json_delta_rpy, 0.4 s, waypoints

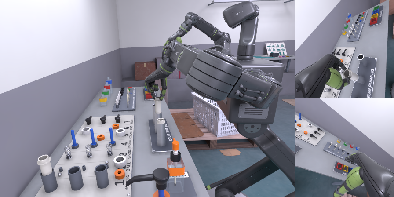R 328 -345 334, 0 0 -100, 100 0 0, 96, tips 15 -12 123, 21 106 124, 4 106 125, -13 107 122, -28 104 102. L 393 94 177, 0 -1 -100, -86 52 -1, 12, tips 15 -28 124, 15 -66 125, 6 -44 65, -10 -42 58, -21 -41 53. Base. Camera 313 822 413, 16 -94 -31, -99 -15 -4

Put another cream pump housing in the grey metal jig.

{"right": {"position": {"x": 0.1, "y": -0.2, "z": -0.2}, "rotation": {"roll": -0.1, "pitch": 0.0, "yaw": 0.0}}, "left": {"position": {"x": -0.2, "y": 0.2, "z": -57.5}, "grip": 0.00, "thumb": {"thumb_x": 1.1, "thumb_y": -7.1, "thumb_z": -1.3}, "index": {"index_x": 0.7, "index_y": 6.3, "index_z": -1.3}, "middle": {"middle_x": -0.1, "middle_y": 0.4, "middle_z": 0.3}, "ring": {"ring_x": -0.1, "ring_y": -0.2, "ring_z": -0.2}, "little": {"little_x": 0.3, "little_y": 0.0, "little_z": -0.1}}}
